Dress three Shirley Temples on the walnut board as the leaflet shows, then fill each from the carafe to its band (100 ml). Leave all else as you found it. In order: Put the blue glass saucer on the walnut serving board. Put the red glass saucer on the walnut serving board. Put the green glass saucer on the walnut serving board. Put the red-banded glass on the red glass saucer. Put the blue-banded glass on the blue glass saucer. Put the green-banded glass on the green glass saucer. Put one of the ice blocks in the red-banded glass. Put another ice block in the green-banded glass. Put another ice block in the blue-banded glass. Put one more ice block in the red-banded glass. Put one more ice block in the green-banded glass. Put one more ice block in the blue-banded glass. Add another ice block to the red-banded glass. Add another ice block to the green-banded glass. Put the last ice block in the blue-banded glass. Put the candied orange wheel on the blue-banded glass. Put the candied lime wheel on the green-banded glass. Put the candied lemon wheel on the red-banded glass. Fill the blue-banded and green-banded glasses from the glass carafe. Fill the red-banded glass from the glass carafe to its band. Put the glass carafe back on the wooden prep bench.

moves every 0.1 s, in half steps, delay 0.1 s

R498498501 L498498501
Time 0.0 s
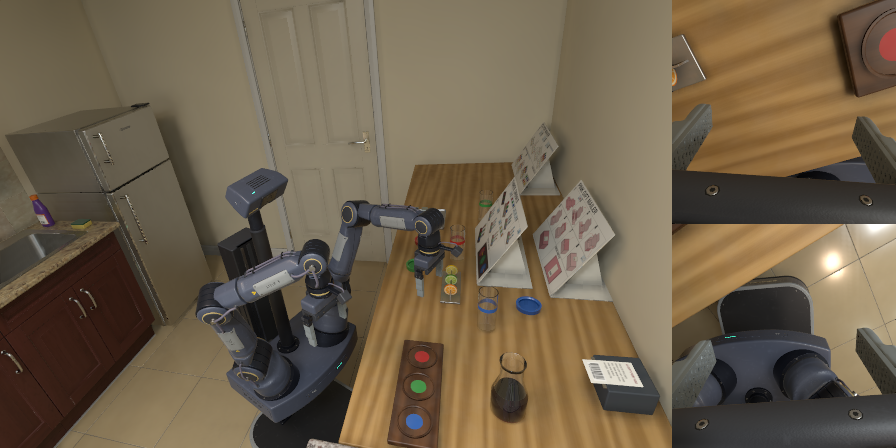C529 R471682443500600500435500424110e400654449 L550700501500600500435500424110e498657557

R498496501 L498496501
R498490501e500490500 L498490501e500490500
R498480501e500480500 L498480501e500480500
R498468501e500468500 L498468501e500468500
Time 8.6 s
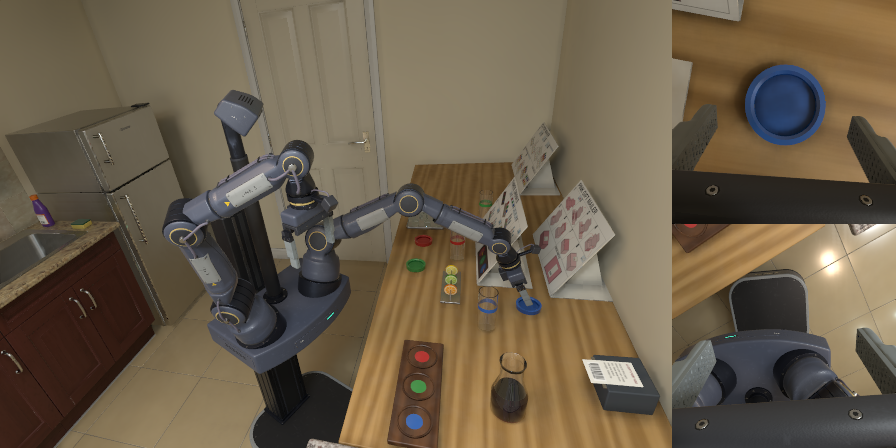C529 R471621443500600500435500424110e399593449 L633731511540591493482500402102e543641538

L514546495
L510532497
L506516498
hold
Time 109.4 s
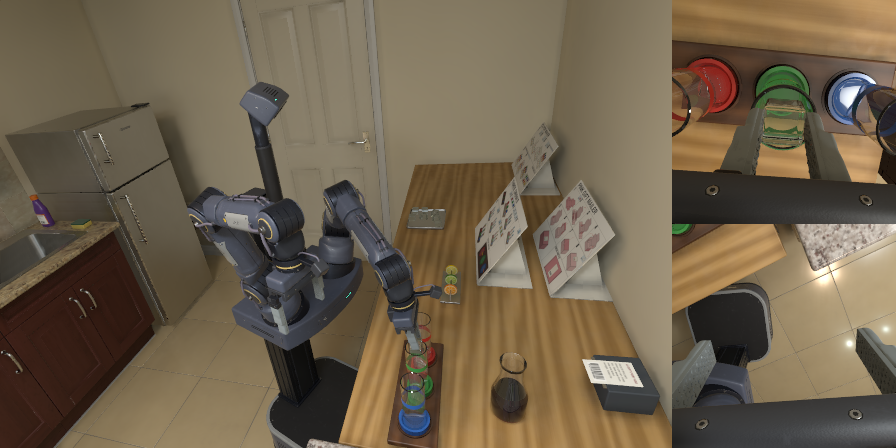C529 R463639412500600500441500420110e409595467 L528697438520598494473500404031e488620513

hold
hold
hold
hold
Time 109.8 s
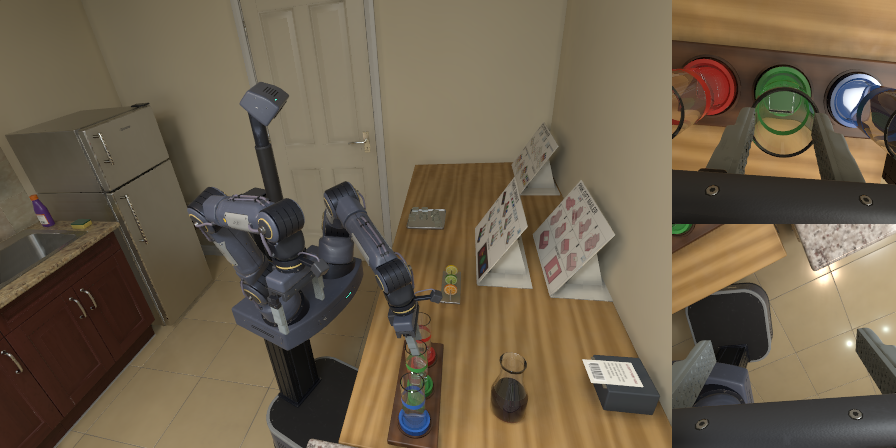C529 R463639412500600500441500420110e409595467 L528700438520598494473500404044e488620512

hold
hold
L503478522500498498496
L508460544500494498500
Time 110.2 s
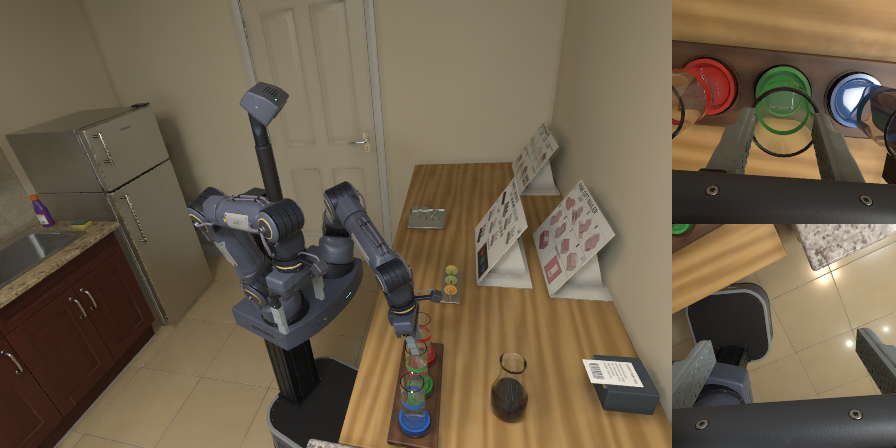C529 R463639412500600500441500420110e409595467 L528700438520598494473500404044e488620512

L516460575500490498500
L526476601502486498500e489444557
L531486614502482498500e488444563
L531492616502482498500
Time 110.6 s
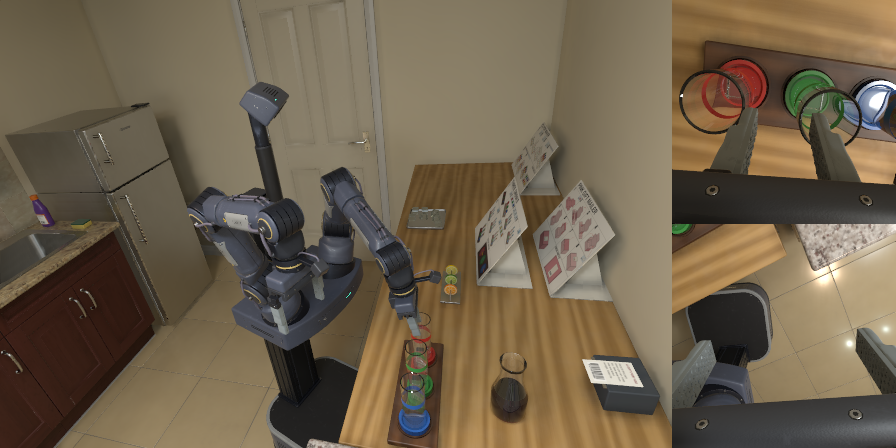C529 R463639412500600500441500420110e409595467 L531693452522598496479501402040e487610521

L531498614502482496500
L531502618502484496500
L531504618502484498500
L531508616502482498500
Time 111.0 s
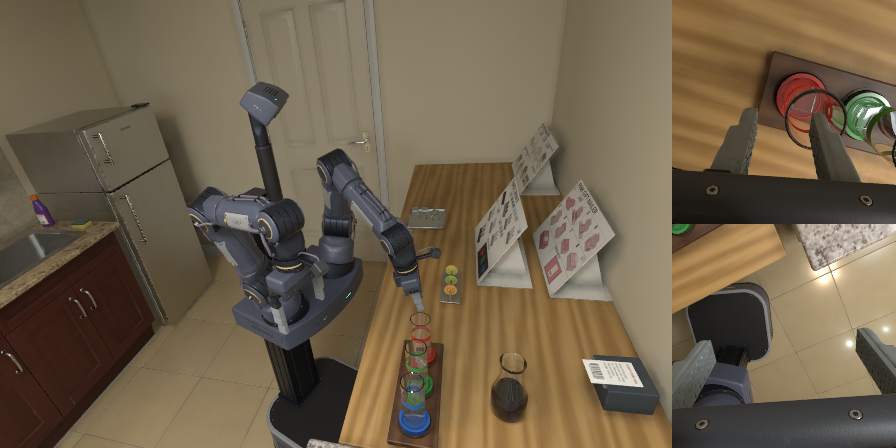C529 R463639412500600500441500420110e410595467 L538693475524597499491502400040e486601535

L529510615502482496500
L529512615502482496500
L531512616502482498500
L531512616502484498500
